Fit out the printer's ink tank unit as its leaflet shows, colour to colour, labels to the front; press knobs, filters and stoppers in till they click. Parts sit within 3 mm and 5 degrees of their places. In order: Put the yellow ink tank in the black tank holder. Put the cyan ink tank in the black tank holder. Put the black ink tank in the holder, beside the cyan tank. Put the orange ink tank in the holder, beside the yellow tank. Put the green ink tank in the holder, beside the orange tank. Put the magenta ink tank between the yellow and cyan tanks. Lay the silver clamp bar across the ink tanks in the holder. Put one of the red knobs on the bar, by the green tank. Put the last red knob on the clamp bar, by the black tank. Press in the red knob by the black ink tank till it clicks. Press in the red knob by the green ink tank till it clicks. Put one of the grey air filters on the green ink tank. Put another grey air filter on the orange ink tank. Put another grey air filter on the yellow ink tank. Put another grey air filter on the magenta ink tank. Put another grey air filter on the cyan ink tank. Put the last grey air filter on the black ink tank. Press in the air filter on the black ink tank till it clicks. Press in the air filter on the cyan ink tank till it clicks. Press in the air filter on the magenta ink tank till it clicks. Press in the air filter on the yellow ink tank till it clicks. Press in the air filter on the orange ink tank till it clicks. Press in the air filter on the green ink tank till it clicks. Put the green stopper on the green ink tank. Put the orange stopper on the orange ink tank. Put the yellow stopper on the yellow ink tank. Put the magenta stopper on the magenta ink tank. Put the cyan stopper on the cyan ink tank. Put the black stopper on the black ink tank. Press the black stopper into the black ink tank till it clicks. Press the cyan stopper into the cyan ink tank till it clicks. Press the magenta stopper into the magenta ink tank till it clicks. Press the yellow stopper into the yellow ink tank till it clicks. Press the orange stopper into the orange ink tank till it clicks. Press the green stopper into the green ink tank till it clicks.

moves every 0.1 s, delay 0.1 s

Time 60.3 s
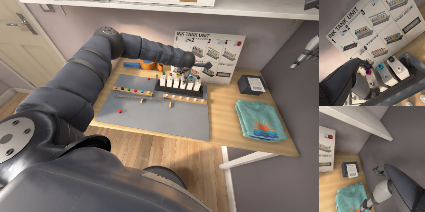C556 R629568347500600500582500557096t515488623i521606624m504606625r487607622l472604602e618540255 L536629389500600500480500402054t515487624i523419625m506419625r490458556l478459551e457552347 E527556

L500510499
L500505500
hold
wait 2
Lt501480497i499510499m500509498
Lt501500500i500500501m500501500
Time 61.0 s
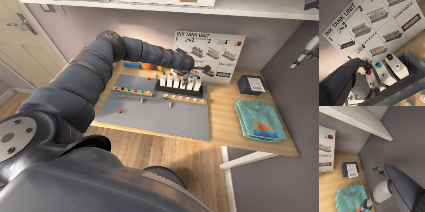C555 R629568348500600500582500557096t515488623i521606624m504606625r487607622l472604602e618540255 L537631389500600500480500402054t514488624i523419625m506418625r490458556l478459551e458553347 E527556

Lt500502500i500498500m500499500
Lt500502500i500497500m500497500
Lt500503500i500497500m500496500
Lt500508500i500493500m500492500r500501502l500501501
Lt501507500i500495500m500494500l501503503
Lt501504500i500498500m500498500r500501506l501502505
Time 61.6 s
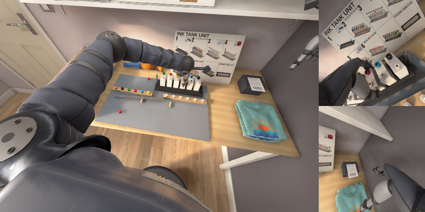C556 R629568347500600500582500557096t515488623i521606624m504606625r487607622l472604602e618540255 L536632389500600500479500402068t514495624i523412626m506411625r490459557l478459551e458553347 E527556

L499496500t501500500r500501504
L500490500e501491501
Re500500500 L500479500t500499500r500500502l500500502
L500468499t500499500r500500502
L496461499r500500502l500500502
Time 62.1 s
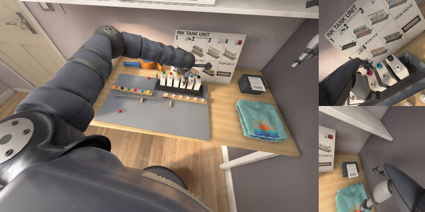C556 R629567347500600500582500557096t515488623i521606624m504606625r487607622l472604602e618539255 L536627389500600500479500402070t515496624i523411626m506411625r490460562l479461556e457549347 E527556

L489464496r500500502
L477470494500499500500t500492500i501506500m500508500r500500503l500500502
L462483489t500488500i501510500m500512500r500500502
L451492486500498500500t500488500i500510500m500512500
L445498484t500489500i500511500m500512500
